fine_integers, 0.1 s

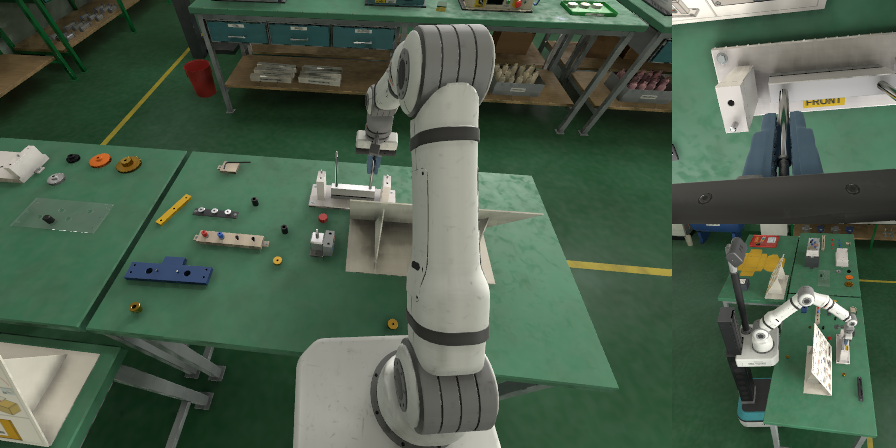R 658 13 146, 0 0 -100, 14 99 0, 10. Base. Head -2 53. Camera -3 148 764, 60 -2 -80, -4 -100 0
65811,1278,14603,2169,31336,49,962,0,0,0,-355,9322

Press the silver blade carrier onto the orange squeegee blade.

65727,1380,14278,2171,31335,54,3962,20,0,0,-337,9324
